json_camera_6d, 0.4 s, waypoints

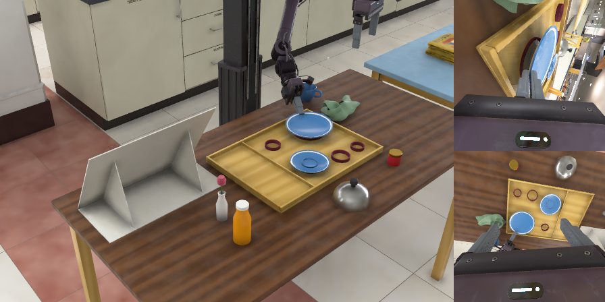R 407 -337 1613, 1 83 56, -58 46 -67, 110. L 275 -143 2033, 22 87 -44, 15 -48 -86, 2. Base. Camera 1062, -1 -83 -56
{"right": {"position": [0.407, -0.337, 1.613], "rotation": [0.816, 0.319, -0.482, -0.578, 0.460, -0.675], "gripper": 0.110}, "left": {"position": [0.275, -0.143, 2.033], "rotation": [0.963, -0.125, 0.240, 0.154, -0.479, -0.864], "gripper": 0.002}, "base": [0.000, 0.000, 0.000]}

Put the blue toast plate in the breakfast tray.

{"right": {"position": [0.407, -0.337, 1.613], "rotation": [0.816, 0.319, -0.481, -0.578, 0.459, -0.675], "gripper": 0.110}, "left": {"position": [0.277, -0.136, 2.038], "rotation": [0.959, -0.107, 0.261, 0.180, -0.478, -0.860], "gripper": 0.000}, "base": [0.000, 0.000, 0.000]}
